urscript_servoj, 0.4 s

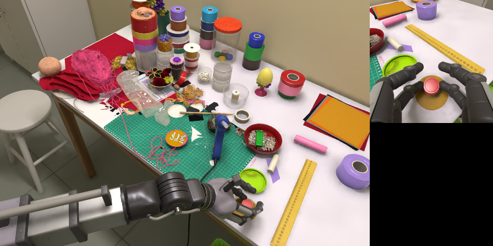R joints 80 67 67 -1 -33 91, 192 -807 41, 14 -83 -55, -99 -17 0, 24, tips 18 -20 147, 18 20 146, -18 20 147, -18 -21 147. Torso joints 596. Camera -143 -591 729, 67 -8 -74, -9 -100 2
servoj([1.3938, 0.067, 0.067, -0.0149, -0.5793, 1.5866])
rq_move(207)
set_thumb([0.018, -0.020, 0.147])
set_index([0.018, 0.020, 0.146])
set_middle([-0.018, 0.020, 0.147])
set_ring([-0.018, -0.021, 0.147])
set_torso([0.596])

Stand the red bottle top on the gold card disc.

servoj([1.3935, 0.072, 0.072, -0.0139, -0.6431, 1.5858])
rq_move(206)
set_thumb([0.018, -0.020, 0.146])
set_middle([-0.018, 0.007, 0.142])
set_ring([-0.018, -0.007, 0.142])
set_torso([0.595])
